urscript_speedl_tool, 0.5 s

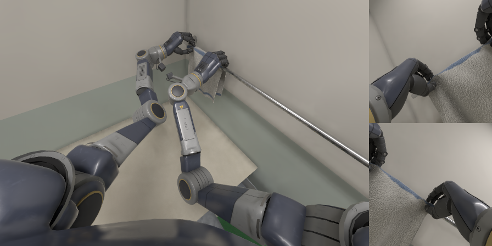R 141 277 497, 69 42 59, 29 -91 30, 9, tips 17 36 123, 21 59 125, 4 61 124, -13 58 122, -27 60 109. L 36 278 656, 81 42 41, -39 91 -16, 8, tips 17 -37 123, 20 -59 124, 4 -61 124, -13 -59 121, -27 -61 110. Base. Head 9 54. Camera 1526, 0 81 58, 100 0 0

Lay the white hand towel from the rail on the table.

speedl(in_tool([-0.001, 0.000, -0.014, 0.00, 0.00, 0.00]), a=5) # right
rq_move(253) # right
set_thumb([0.001, 0.002, 0.000]) # right
set_index([0.000, -0.004, 0.000]) # right
set_middle([-0.001, -0.003, -0.001]) # right
set_ring([0.000, -0.002, 0.000]) # right
set_little([0.000, -0.002, 0.000]) # right
speedl(in_tool([0.000, 0.000, -0.013, 0.00, 0.00, 0.00]), a=5) # left
rq_move(254) # left
set_thumb([0.000, -0.002, -0.001]) # left
set_index([0.000, 0.004, -0.001]) # left
set_middle([0.000, 0.004, -0.002]) # left
set_ring([0.000, 0.005, -0.001]) # left
set_little([0.000, 0.004, 0.000]) # left
set_base([0.000, 0.000, 0.000])
set_head([0.00, 0.00])
